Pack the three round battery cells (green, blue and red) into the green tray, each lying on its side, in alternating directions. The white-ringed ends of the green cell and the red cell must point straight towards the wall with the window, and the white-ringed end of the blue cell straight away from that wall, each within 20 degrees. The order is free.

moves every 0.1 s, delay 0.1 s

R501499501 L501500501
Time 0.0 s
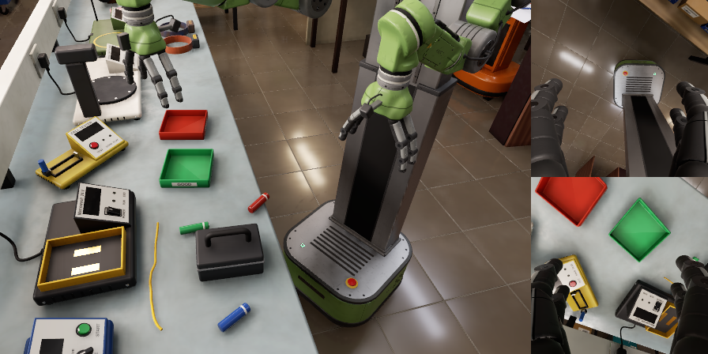C542 R437609447500600500570500428126t518426647i518574647m482574647r482426647e497565492 L560625413500600500430500572126t518574647i518426647m482426647r482574647e615590460

R504501499t500506500i500494500m500494500r500506500 L499500500499499502500
R510504496t500512500i500489500m500489500r500511500 L496499498498497505500
R515507492500499500500i500489500m500489500r500511500 L493498496497494508500
R519509490t500509499i500489499m500489499r500511499 L490497495495491512500
R522511488500498500500t500506500i500489500m500489500r500511500e506505498 L489496494494490514500e503523503
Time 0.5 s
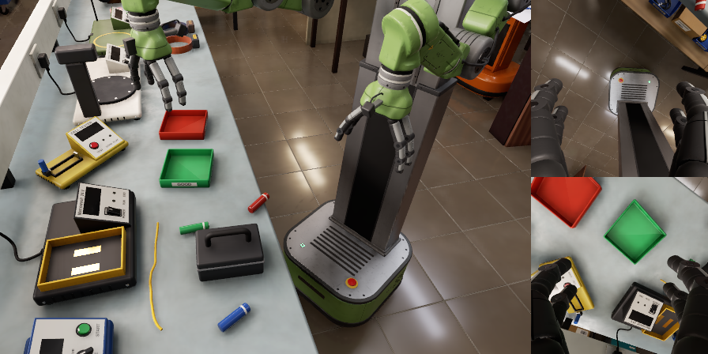C542 R441612444500600500570500429109t518438647i518563647m482563647r482437647e499566492 L558624411491600496426496567126t518574647i518426647m482426647r482574647e615594460

R524512486t500506500i500489500m500489500r500511500 L489495493494490514500
R525513486500498500500t500506500i500488500m500488500r500512500 L489495493494490514500
R525513486t500507500i500489500m500489500r500511500 L489494492494490514500
R525513486500498500500t500507500i500489500m500489500r500511500e506505497 L489493492495490514500e504516505
R525513486t500508500i500488500m500488500r500512500 L490493492495490514500
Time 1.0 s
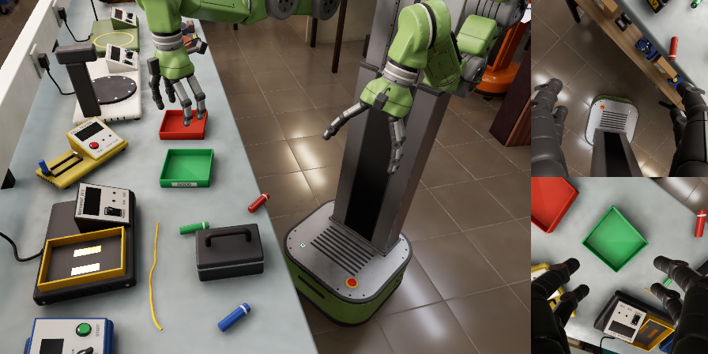C542 R453619437500600501572500431083t518447647i518546647m482546647r482454647e506571491 L551622407468593482417482553126t518574647i518426647m482426647r482574647e616606461

R526513486499498500500t500508500i500488500m500488500r500512500 L491492492494490514500
R526513486t500509500i500488500m500488500r500512500 L492491492494490515500
R525513486500498500500t500509500i500488500m500488500r500512500 L493490492494490515500
R524512486t500510500i500490500m500490500r500510500 L493490491494490514500
R525513486499498500500t500512500i500494500m500494500r500506500 L493489491494490514500
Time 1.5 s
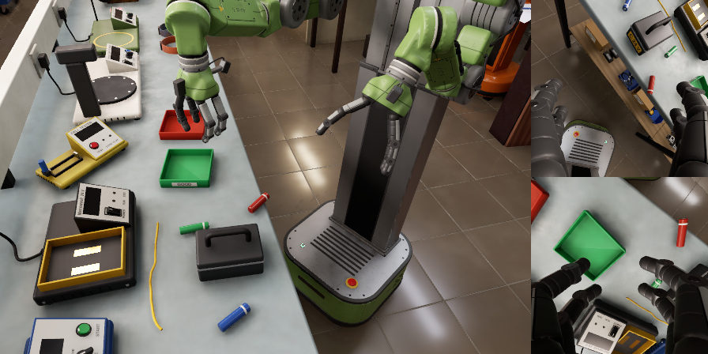C542 R467626429500600501575501433053t518460647i518529647m482529647r482471647e512576489 L545617401450580465416465540126t518574647i518426647m482426647r482574647e620613465

R525513486t500512500i500496500m500496500r500504500 L495489491494490514500
R525513487500499500500t500505500 L496488491494490514500
R525513487500498499500t500507498i500487496m500487496r500513496e508513494 L496487491494490514500e516497512
R524513486t500503500i500499500m500499500r500501500e508513494 L497487491494490515500e518493513
R524513486499498500500t500505499i500494498m500494498r500506498e508510494 L498487492494490515500e519493512
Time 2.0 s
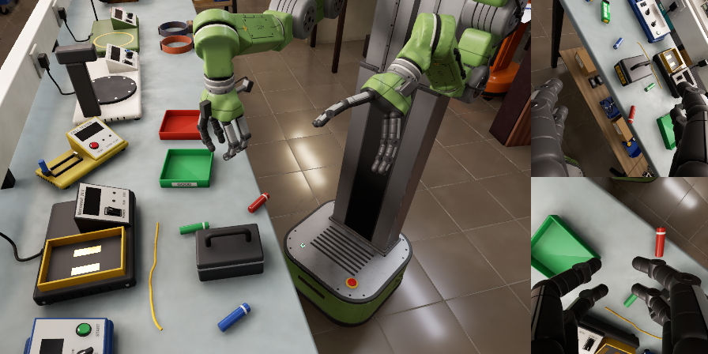C542 R480633421500600500577500436030t518473646i518520645m482520645r482480645e517582487 L542610395440561448420447530126t518574647i518426647m482426647r482574647e626615470

R525513486t500511497i500489496m500489496r500511496e509508494 L500487492493490514500e518494509
R525513486500499500500t500501501i500504501m500504501r500496501e509507494 L500486492493489514500e517494507
R523512487500498500500t500498501i500507502m500507502e508506494 L501486492494489515500e516494504
R521511489e507506495 L502486492494490515500e514494503
R518509491499499500500 L502488494494491512500
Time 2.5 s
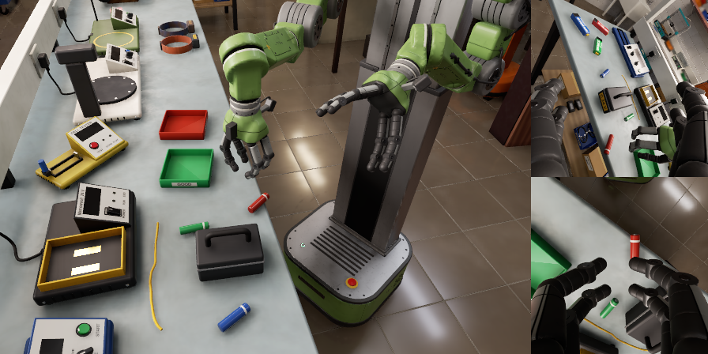C542 R492640413500600501579501438027t518477646i518521646m482521646r482479646e522586483 L541603390439539431432430521126t518574647i518426647m482426647r482574647e635612474

R515507492 L502490496495493510500
R510505495 L502493498497496506500
hold
hold
hold
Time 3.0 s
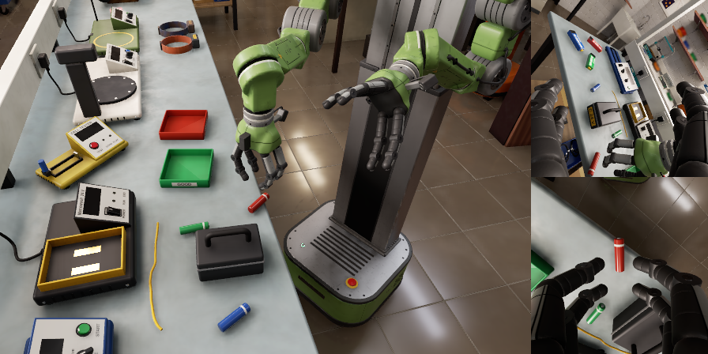C542 R498643410500600500579500438032t518476646i518524647m482524647r482477647e525588482 L542599388441527424439424520126t518574647i518426647m482426647r482574647e639611474

R500499501500499500500
hold
hold
L501499502
hold
L500499502
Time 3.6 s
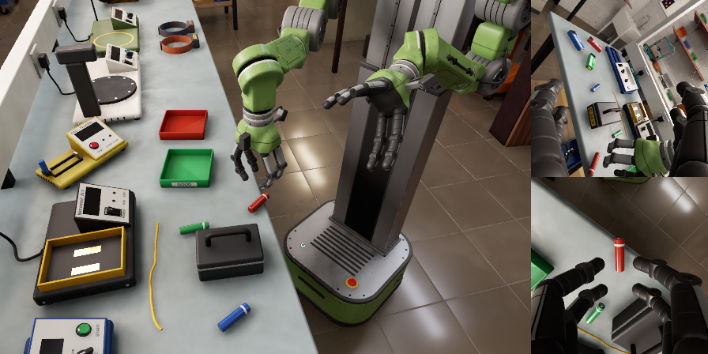C542 R497643409500600500579500439032t518476646i518524647m482524647r482477647e524588481 L542599388441527424439424520126t518574647i518426647m482426647r482574647e639611474

hold
hold
R500500501
R500505501e500506500 L501505501e501505500
R500513501e500514500 L501514502e501514500
R501520502e500521500 L500520502e500521500
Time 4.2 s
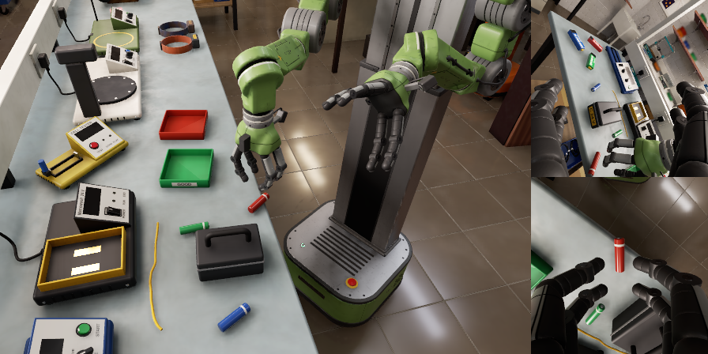C542 R497645409500600500579500439032t518476646i518524647m482524647r482477647e524589481 L542601388441528424439424520126t518574647i518426647m482426647r482574647e639612474

R501521501e500522500 L500520501e499523499
R500517501e500518500 L500516501e499518500
R500508501 L500508501e500509500
Le500502500
hold
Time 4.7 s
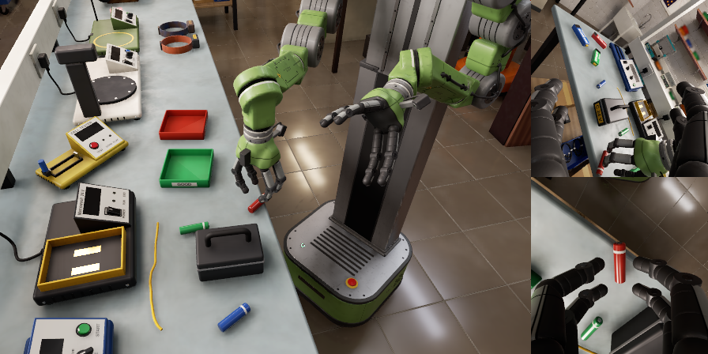C542 R497653409500600500579500439032t518476646i518524647m482524647r482477647e524598482 L542609388441527424439424520126t518574647i518426647m482426647r482574647e639621474

hold
hold
R500512501
R500524501500501499500
R500524501
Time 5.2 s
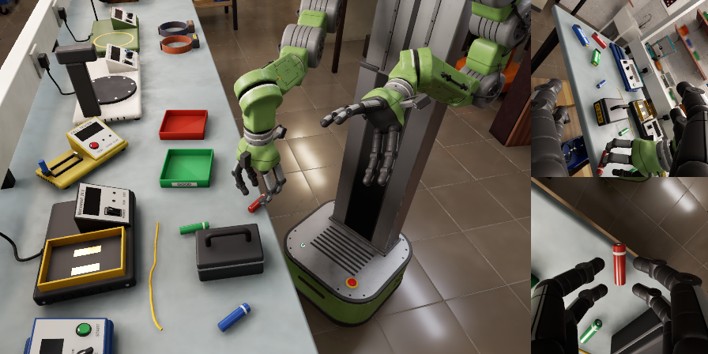C542 R498657410500600500579500439032t518476646i518524647m482524647r482477647e525599482 L542609388441527424439424520126t518574647i518426647m482426647r482574647e639621474

R500515500
R501510501
R501508502
hold
hold
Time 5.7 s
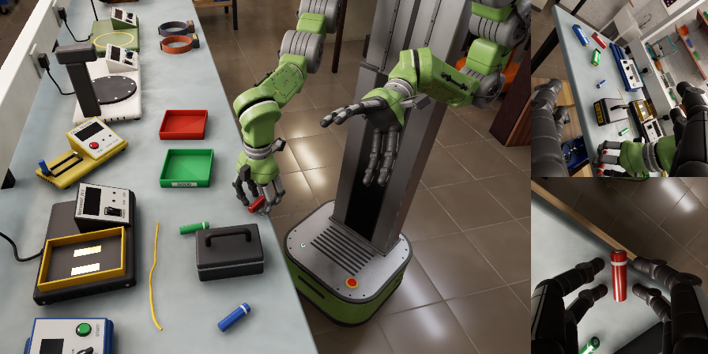C542 R497664409500600500579500438032t518476646i518524647m482524647r482477646e524602482 L542609388441527424439424520126t518574647i518426647m482426647r482574647e639621474

Rr500499500
hold
Rt500502500i500497500m500498500r500502500
Ri500497499m500497499
R500500501t500509497i500487496m500487496r500513496
Rt500515495i500478492m500477492r500523492
Rt500518494i500475490m500475490r500525490
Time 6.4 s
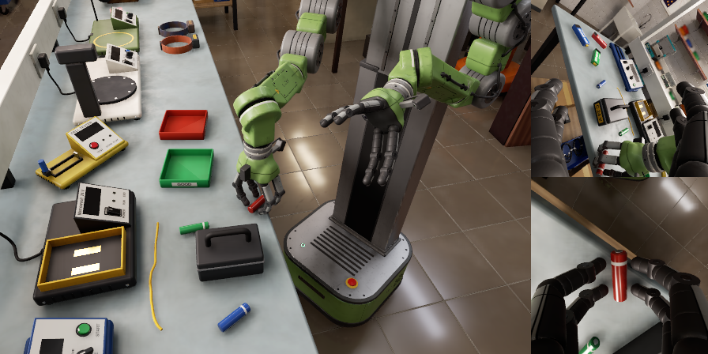C542 R497664409500600500579500438025t518479646i518520646m482520645r482479646e524603482 L542609388441527424439424520126t518574647i518426647m482426647r482574647e639621474

Rt500513495i500482492
hold
Rm500482492
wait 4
R501498502
hold
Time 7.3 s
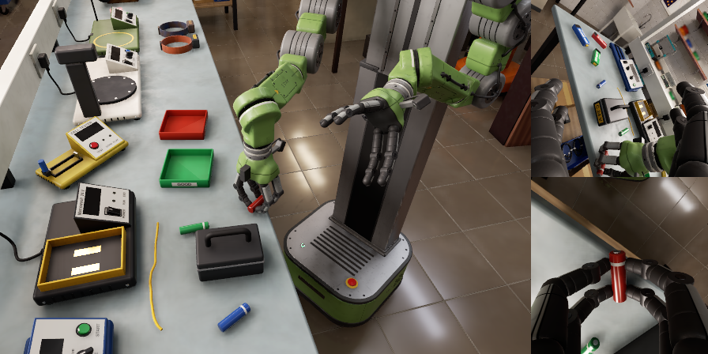C542 R497664409501600500579500438012t518484644i518513644m482514644r482485644e524603482 L542609388441528424439424520126t518574647i518426647m482426647r482574647e639621474

hold
hold
R500488501499498500500
R499477502499496500500
R496476503498490500500
R494483505498484500500
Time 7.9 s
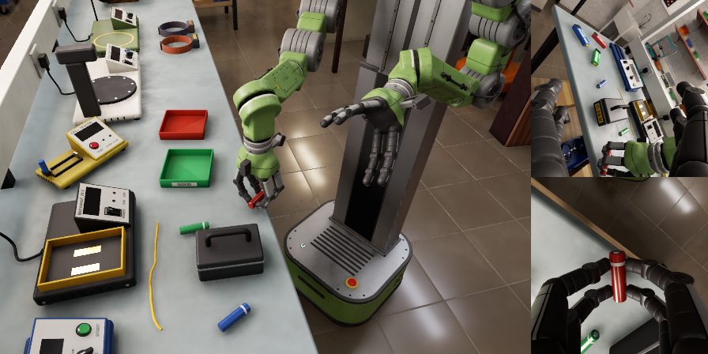C542 R497659410501600499580499441012t518484644i518513644m482514644r482485644e524601482 L542609388441528424439424520126t518574647i518426647m482426647r482574647e639621474

R492489506497482500500
R489492507497481500500
R488494508497481500500
R488495508497481501500
R488496508497482501500
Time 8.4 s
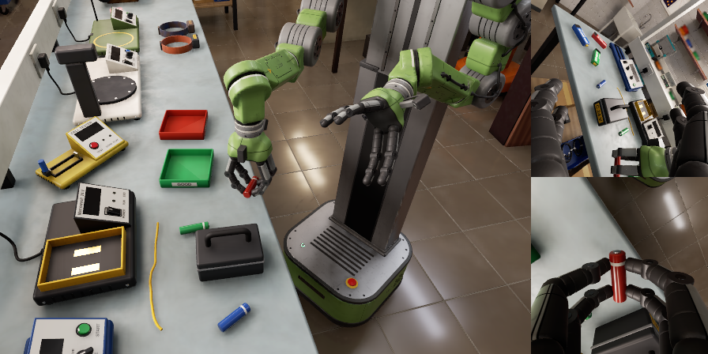C542 R493653412502600494595497470012t518484644i518513644m482514644r482485644e523599486 L542609388441528424439424520126t518574647i518426647m482426647r482574647e639621474

R488496508497482501500
R487497509497481502500
R487497508497481502500
R488498508497481501500
R488498508497482502500
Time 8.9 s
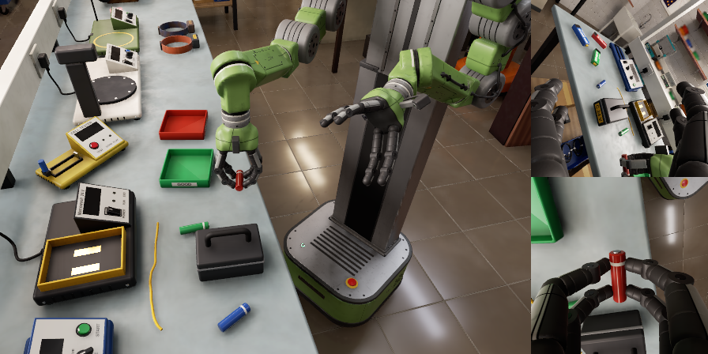C542 R486652416502599489600498504012t518484644i518513644m482514644r482485644e521599490 L542609388441527424439424520126t518574647i518426647m482426647r482574647e639621474

R487498508496482502500
R487499509496481502500
R488499509497481503500e497497507
R487499508497482503500e497496506 Le500501500
R488499508496482503500e496497506
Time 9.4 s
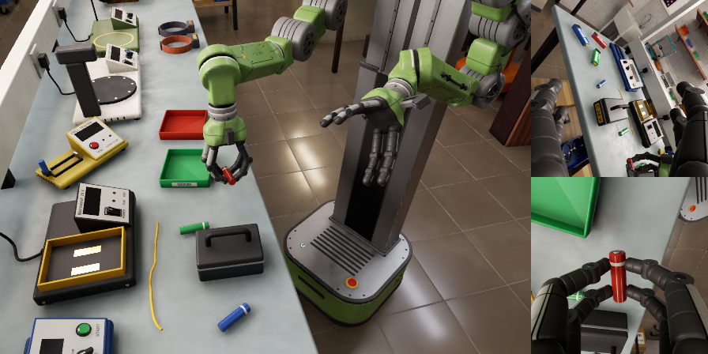C542 R479651420503599484592503538012t518484644i518513644m482514644r482485644e519599494 L542609388441528424439424520126t518574647i518426647m482426647r482574647e639621474

R487500509496482503500
R487498508496482503500
R488500508497482504500
R488499508497481504500
R488499508496481504500
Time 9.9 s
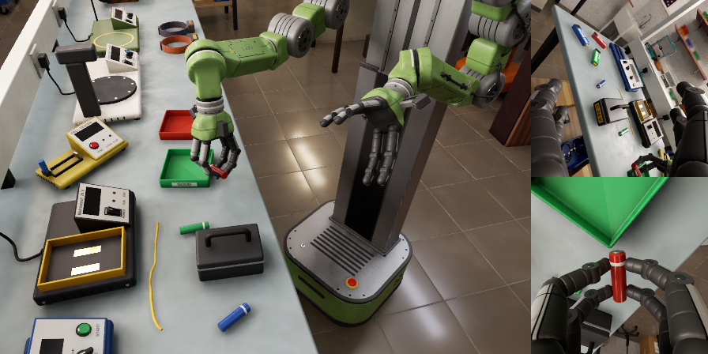C542 R472651424504598479574511566012t518484644i518513644m482514644r482485644e517598497 L542609388441527424439424520126t518574647i518426647m482426647r482574647e639621474

R487499508496482504500
R488500508496482504500
R488499508496482504500
R488500509496482505500
R487500509496482505500
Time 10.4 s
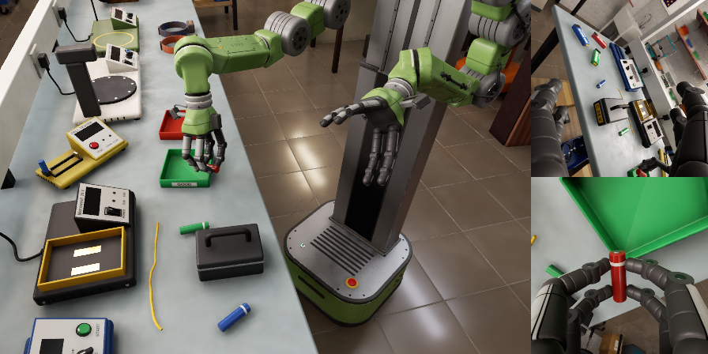C542 R465651427505596474547521586012t518484644i518513644m482514644r482485644e515598499 L542609388441527424439424520126t518574647i518426647m482426647r482574647e639621474

R487500508496482505500
R488499508496482505500
R488499508496483506500
R488500508496483506500
R487501508496482506500
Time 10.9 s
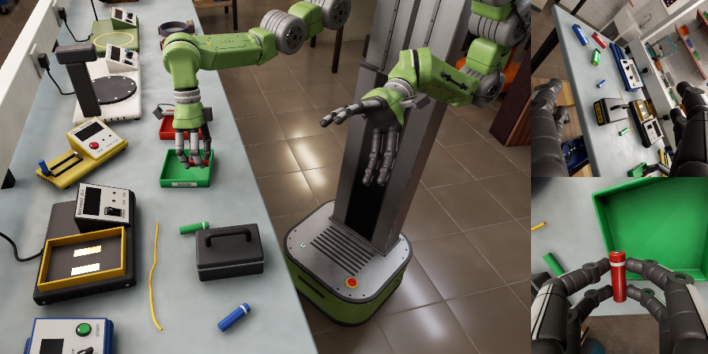C542 R458651431506595469514530594012t518484644i518513644m482514644r482485644e513598502 L542609388441528424439424520126t518574647i518426647m482426647r482574647e639621474

R488500508496482506500
R489501508496484506500
R493501505498490504500
hold
hold
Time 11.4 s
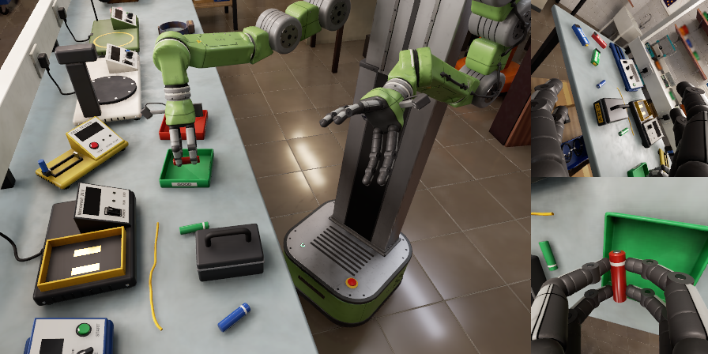C542 R452652435506593465484536592012t518484644i518513644m482514644r482485644e510598503 L542609388441527424439424520126t518574647i518426647m482426647r482574647e639621474

R502499500500500500500
R501500500
R501509500
R501518500e499516499 Le500499500
R501520499e499522499 Le500498500
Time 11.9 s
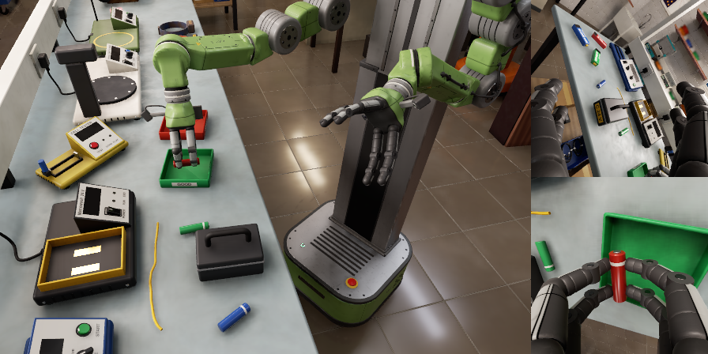C542 R452655435507593465483536592012t518484644i518513644m482514644r482485644e510598503 L542609388441527424439424520126t518574647i518426647m482426647r482574647e639621474

R501516500
R500510500
R501507501t500510496i500488495m500486495r500515494
Rt500503499i500496499m500495499r500505499
Rt500499500i500501500m500501500r500499500e500508500 Le500505500
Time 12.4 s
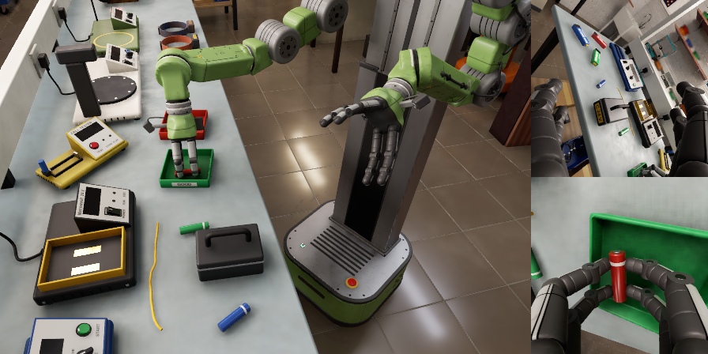C542 R452662434507593465483536592012t518484645i518513644m482514644r482485644e510605503 L542609388441528424439424520126t518574647i518426647m482426647r482574647e639620474

Rt500498500i500501500r500499500
Rt500498500i500501500m500501500r500498500
Rt500498500i500502500m500502500r500498500
Rt500498500
Rt500499500
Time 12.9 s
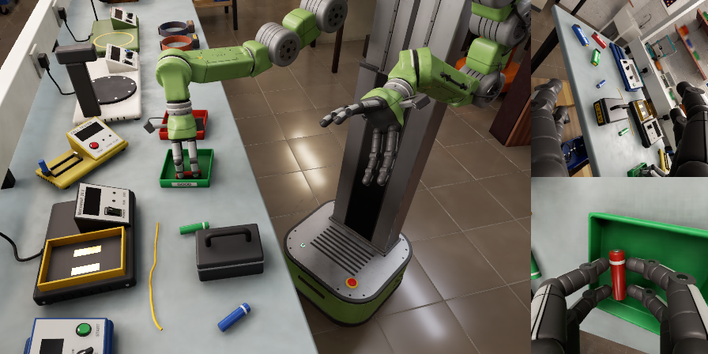C542 R452662434507593465483536592018t518481645i518515644m482516645r482482645e510607503 L542609388441527424439424520126t518574647i518426647m482426647r482574647e639621474

Rt500498501i500504501m500504501r500497501
Rt500497501i500506501m500505501r500496501
Rt500497501i500506501m500505501r500495501
Ri500505502m500506502r500497501
Ri500505502
Rm500506502
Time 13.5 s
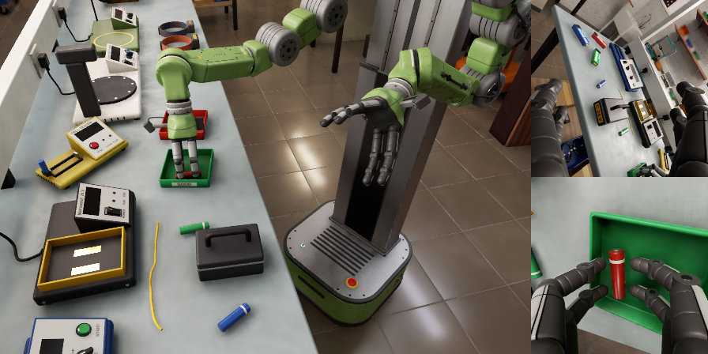C542 R452662434506593465483536592027t518478646i518520645m482520645r482477646e510607503 L542609388441527424439424520126t518574647i518426647m482426647r482574647e639621474

hold
R500500501i500505501
R501490501m500506502
R501479498500499500500i500505502m500506502
R504475484501498501500t500499500i500501500m500501500
R508479469503498501500i500499500m500498499r500499500
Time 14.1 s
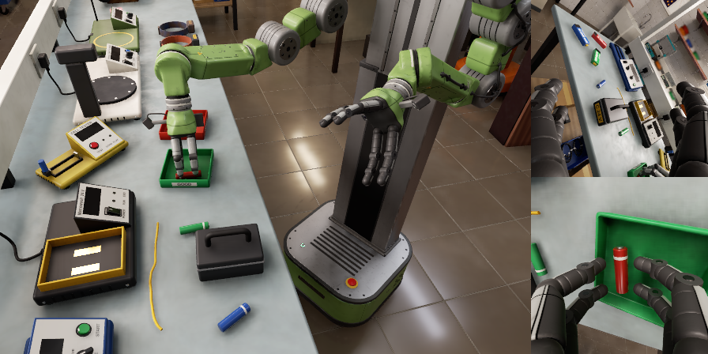C542 R452657434507593465483536592031t518477646i518525647m482526647r482477646e509605502 L542609388441528424439424520126t518574647i518426647m482426647r482574647e639621474

R510486458504498501500
R511492454504497501500t500499501
R512496453504497501500 L501500500
R512498454504498501500
R511499455503498501500
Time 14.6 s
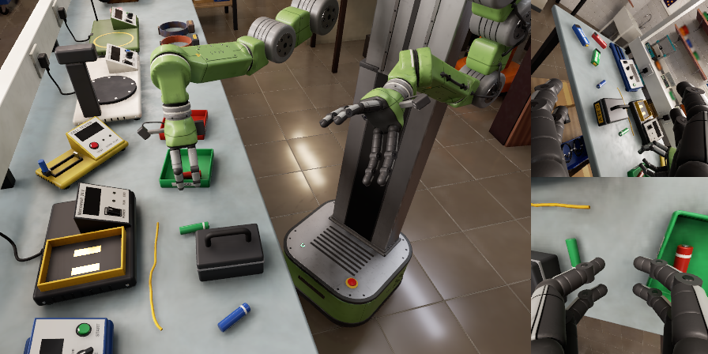C542 R457651413507596472478529593032t518476647i518524647m482524646r482476646e505597487 L542609388441528424439424520126t518574647i518426647m482426647r482574647e639621474

R510500456503497501500
R509502463502498501500
R507503472501499501500
R504502485501499501500
hold
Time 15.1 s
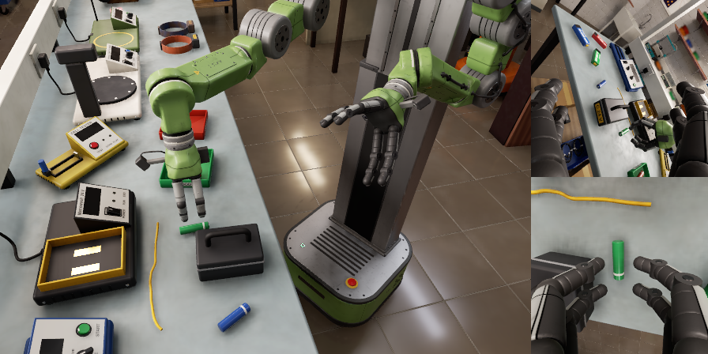C542 R462652392507597478474523594032t518476647i518524647m482524646r482476646e501586469 L542609388441528424439424520126t518574647i518426647m482426647r482574647e639621474

hold
hold
hold
R500500501
R500506501
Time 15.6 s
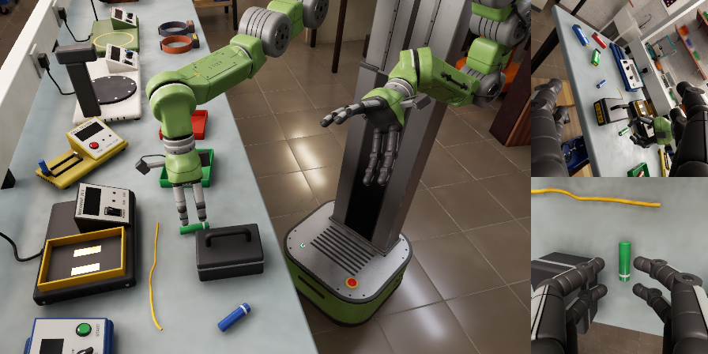C542 R462652390506597479473522594032t518476647i518524647m482524646r482476646e501585468 L542609388441527424439424520126t518574647i518426647m482426647r482574647e639621475

R500515501499501500500
R501520501499502500500
R501518501
R500513501
R500509501
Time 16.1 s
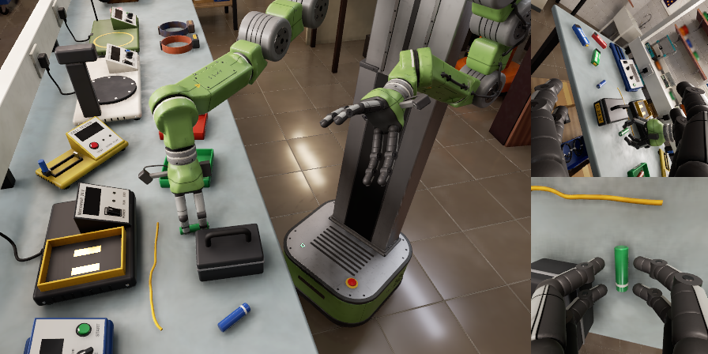C542 R462660390506597478475523594032t518476647i518524647m482524646r482476646e501587467 L542609388441528424439424520126t518574647i518426647m482426647r482574647e639621475

R501505501t500501500i500499500
R501503501t500506498i500492498m500493498r500507498
Rt500512496i500484495m500484495r500516495
Rt500518493i500475490m500475490r500525490
Rt500516494i500479491m500479491r500521491
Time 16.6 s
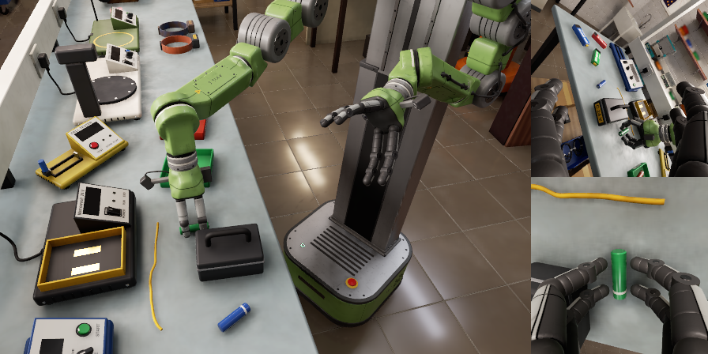C542 R462663390506597478475523594020t518481645i518518645m482518645r482482645e501588467 L542609388441527424439424520126t518574647i518426647m482426647r482574647e639621475

Rt500494503i500509504m500508504r500492504
Rt500492504i500511505m500510505r500490505
Rt500500501i500498501m500499501r500502501
Rt500511496i500483494m500484494r500517494
Rt500520492i500473488m500474488r500528488
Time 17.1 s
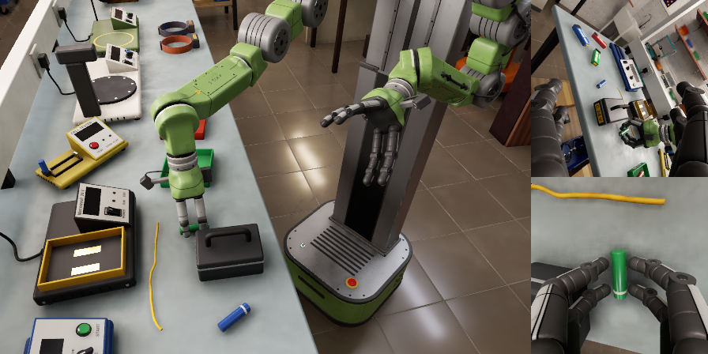C542 R462663390506597478475523594022t518480647i518518646m482518646r482481647e501588467 L542609388441527424439424520126t518574647i518426647m482426647r482574647e639621475

Rr500523489
hold
hold
R501488502501502500500
R500478502502504499500
